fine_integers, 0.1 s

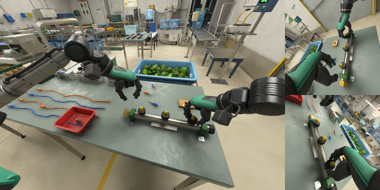R 456 -103 84, 0 -1 -100, 74 68 -1, 29, tips 15 25 124, 24 70 125, 7 68 125, -10 42 56, -22 42 51. L 446 158 171, 0 0 -100, -63 77 0, 28, tips 15 -25 124, 24 -68 125, 6 -68 125, -10 -40 66, -21 -39 60. Base. Head 15 29. Camera 181 24 425, 72 23 -65, 25 -97 -5
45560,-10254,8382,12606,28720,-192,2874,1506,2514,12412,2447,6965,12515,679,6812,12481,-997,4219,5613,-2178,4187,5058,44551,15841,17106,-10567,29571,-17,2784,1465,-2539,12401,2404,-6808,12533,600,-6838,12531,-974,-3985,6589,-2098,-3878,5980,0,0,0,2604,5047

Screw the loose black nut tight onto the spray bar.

45557,-10241,8195,17705,25804,-197,1388,1792,4492,11894,2248,5775,12221,645,5979,12230,-1023,4156,5650,-2120,4140,5081,44584,15767,17125,-10565,29568,-12,2781,1479,-2528,12403,2402,-6813,12531,598,-6842,12528,-979,-3986,6576,-2075,-3867,5985,-4,2,2,2601,5030
